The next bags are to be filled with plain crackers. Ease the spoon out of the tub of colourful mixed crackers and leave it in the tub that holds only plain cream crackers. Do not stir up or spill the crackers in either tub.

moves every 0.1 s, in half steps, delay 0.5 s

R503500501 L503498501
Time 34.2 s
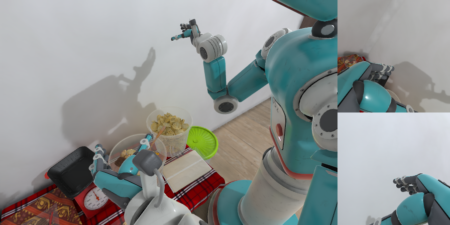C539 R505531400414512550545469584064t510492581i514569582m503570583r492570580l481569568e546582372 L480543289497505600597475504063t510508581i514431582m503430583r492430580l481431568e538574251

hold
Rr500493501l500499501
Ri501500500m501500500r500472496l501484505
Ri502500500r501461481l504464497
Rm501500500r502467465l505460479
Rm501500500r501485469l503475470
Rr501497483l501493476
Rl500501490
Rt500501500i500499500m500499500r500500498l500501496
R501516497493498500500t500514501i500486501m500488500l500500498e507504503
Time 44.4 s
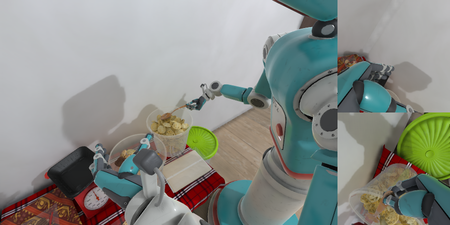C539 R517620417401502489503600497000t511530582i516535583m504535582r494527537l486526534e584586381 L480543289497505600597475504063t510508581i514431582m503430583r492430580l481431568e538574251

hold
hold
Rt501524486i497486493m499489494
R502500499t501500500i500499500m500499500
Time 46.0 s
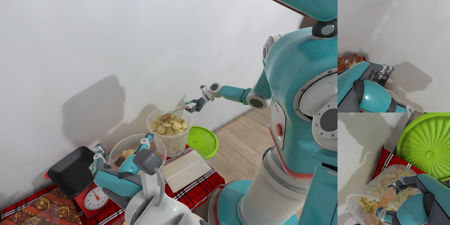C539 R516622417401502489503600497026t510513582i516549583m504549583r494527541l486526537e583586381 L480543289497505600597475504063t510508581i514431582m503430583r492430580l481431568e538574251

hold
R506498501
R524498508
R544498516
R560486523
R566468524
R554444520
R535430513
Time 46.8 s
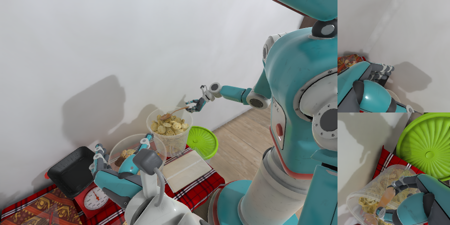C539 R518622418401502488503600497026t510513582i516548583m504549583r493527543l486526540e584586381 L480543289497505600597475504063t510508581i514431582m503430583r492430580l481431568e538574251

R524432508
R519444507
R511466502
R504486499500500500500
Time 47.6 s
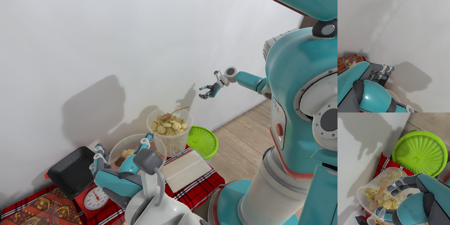C539 R534604424401503489503600497026t510513582i516548583m504549583r493527543l486526540e598580383 L480543289497505600597475504063t510508581i514431582m503430583r492430580l481431568e538574252

hold
hold
hold
hold
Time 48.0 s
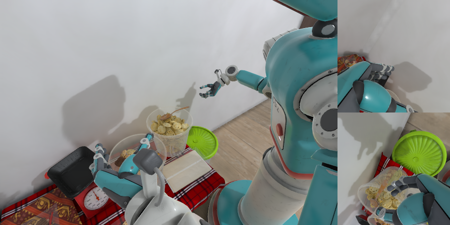C539 R534604423401503489503600497026t510513582i516548583m504549583r493527543l486526540e598580383 L480543289497505600597475504063t510508581i514431582m503430583r492430580l481431568e538574252

hold
hold
hold
hold
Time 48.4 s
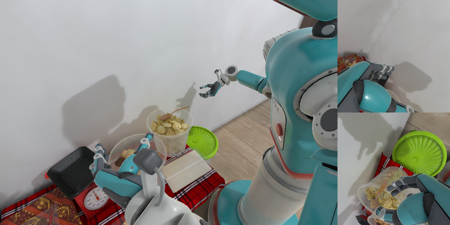C539 R534604423401503489503600497026t510513582i516548583m504549583r493527543l486526540e598580383 L480543289497505600597475504063t510508581i514431582m503430583r492430580l481431568e538574251

done
